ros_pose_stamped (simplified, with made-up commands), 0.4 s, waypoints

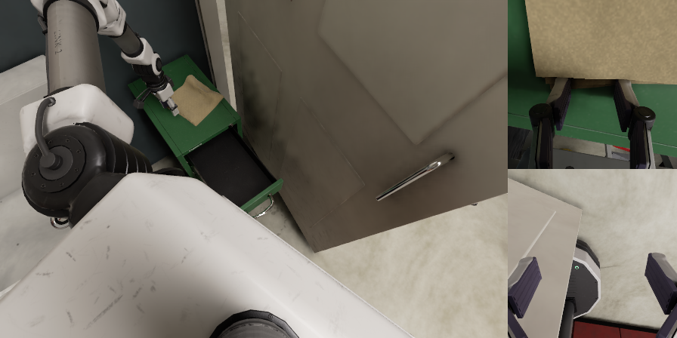R 563 -248 763, 0 0 -100, 0 -100 0, 96. L 372 631 637, 0 0 -100, -5 -100 0, 44. Camera 100 35 1421, 31 23 -92, 60 -80 0
right_pose: {position: {x: 0.5629, y: -0.2481, z: 0.7632}, orientation: {x: 1.000, y: 0.000, z: -0.001, w: 0.001}}
right_gripper: {position: 0.0960}
left_pose: {position: {x: 0.3722, y: 0.6308, z: 0.6366}, orientation: {x: 1.000, y: -0.026, z: 0.002, w: 0.000}}
left_gripper: {position: 0.0436}

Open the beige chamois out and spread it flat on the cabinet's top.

right_pose: {position: {x: 0.5633, y: -0.2477, z: 0.7632}, orientation: {x: 1.000, y: 0.000, z: 0.000, w: 0.001}}
left_pose: {position: {x: 0.3866, y: 0.6292, z: 0.6357}, orientation: {x: 0.999, y: -0.035, z: 0.001, w: 0.002}}
left_gripper: {position: 0.0432}
